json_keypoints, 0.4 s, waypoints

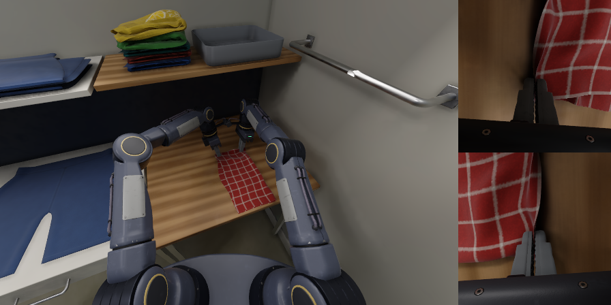R 641 -59 775, -20 13 -97, 93 33 -15, 2. L 609 56 775, -10 -24 -97, -92 -34 18, 2. Base. Head 0 47. Camera 53 1 1382, 68 0 -73, 0 -100 0
{"right": {"points": [664.6, -74.9, 891.9, 630.4, -62.7, 777.0, 651.1, -55.4, 773.7]}, "left": {"points": [620.7, 84.5, 891.2, 598.5, 51.9, 777.3, 618.8, 59.3, 773.3]}, "base": [0.0, 0.0, 0.000], "head": [0.002, 0.821]}

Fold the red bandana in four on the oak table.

{"right": {"points": [664.0, -75.4, 888.8, 628.5, -63.4, 774.4, 648.2, -56.4, 770.9]}, "left": {"points": [620.4, 84.6, 888.8, 596.0, 51.3, 775.7, 614.4, 58.0, 771.6]}, "base": [-0.1, 0.0, 0.000]}
